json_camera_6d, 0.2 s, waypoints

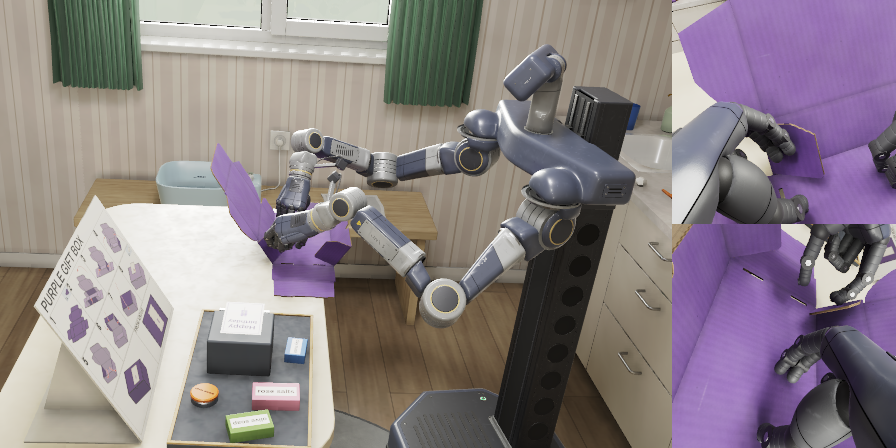R -101 17 2030, -8 90 43, -21 41 -89, 49, tips 15 15 125, 24 79 125, 6 79 125, -10 40 66, -21 39 60. L -119 46 1880, -17 56 81, 99 12 12, 39, tips 15 -19 125, 24 -73 125, 7 -74 126, -10 -40 66, -22 -40 59. Base. Camera 1747, 7 -90 -43
{"right": {"position": [-0.101, 0.017, 2.030], "rotation": [0.974, 0.161, -0.158, -0.211, 0.406, -0.889], "gripper": 0.049, "thumb": [0.015, 0.015, 0.125], "index": [0.024, 0.079, 0.125], "middle": [0.006, 0.079, 0.125], "ring": [-0.010, 0.040, 0.066], "little": [-0.021, 0.039, 0.060]}, "left": {"position": [-0.119, 0.046, 1.880], "rotation": [0.027, -0.820, 0.572, 0.986, 0.117, 0.121], "gripper": 0.039, "thumb": [0.015, -0.019, 0.125], "index": [0.024, -0.073, 0.125], "middle": [0.007, -0.074, 0.126], "ring": [-0.010, -0.040, 0.066], "little": [-0.022, -0.040, 0.059]}, "base": [0.000, 0.000, 0.000]}

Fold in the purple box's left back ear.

{"right": {"position": [-0.101, 0.032, 2.037], "rotation": [0.974, 0.150, -0.167, -0.214, 0.395, -0.893], "gripper": 0.046, "thumb": [0.016, 0.020, 0.125], "index": [0.023, 0.080, 0.126], "middle": [0.006, 0.079, 0.126], "ring": [-0.010, 0.040, 0.066], "little": [-0.021, 0.039, 0.060]}, "left": {"position": [-0.117, 0.048, 1.876], "rotation": [0.027, -0.820, 0.572, 0.986, 0.117, 0.121], "gripper": 0.039, "thumb": [0.015, -0.020, 0.124], "index": [0.023, -0.074, 0.126], "middle": [0.007, -0.074, 0.125], "ring": [-0.010, -0.040, 0.067], "little": [-0.021, -0.040, 0.059]}, "base": [0.000, 0.000, 0.000]}
